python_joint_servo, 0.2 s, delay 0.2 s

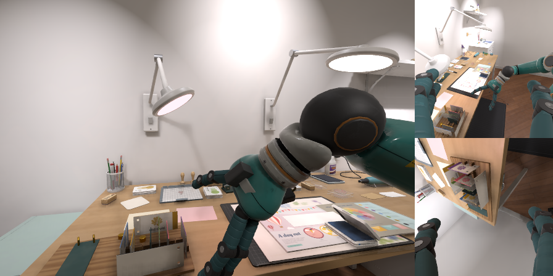R joints 27 52 -18 140 -140 75 64, 439 -166 178, 63 37 -69, -78 21 -60, 126, tips 0 -75 146, 12 74 147, -12 74 147. L joints 65 46 3 106 -64 78 -113, 439 88 519, 1 -98 -19, -100 -1 -1, 126, tips 0 75 145, 12 -74 147, -12 -74 147. Torso joints 462. Base. Head -27 4. Camera 191 -43 335, 89 -46 -7, -46 -89 0
right.servo_j([0.464, 0.915, -0.309, 2.444, -2.448, 1.301, 1.110])
right.gripper.move(0.126)
right.move_thumb(0.000, -0.075, 0.146)
right.move_index(0.012, 0.074, 0.147)
right.move_middle(-0.012, 0.074, 0.147)
left.servo_j([1.126, 0.799, 0.053, 1.850, -1.112, 1.354, -1.977])
left.gripper.move(0.126)
left.move_thumb(0.000, 0.075, 0.145)
left.move_index(0.012, -0.074, 0.147)
left.move_middle(-0.012, -0.074, 0.147)
torso.move(0.462)
base.move(0.000, 0.000, 0.000)
head.move(-0.479, 0.069)

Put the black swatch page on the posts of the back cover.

right.servo_j([0.479, 0.907, -0.320, 2.428, -2.450, 1.305, 1.107])
left.servo_j([1.125, 0.796, 0.052, 1.830, -1.111, 1.360, -1.992])
base.move(0.017, 0.005, -0.020)
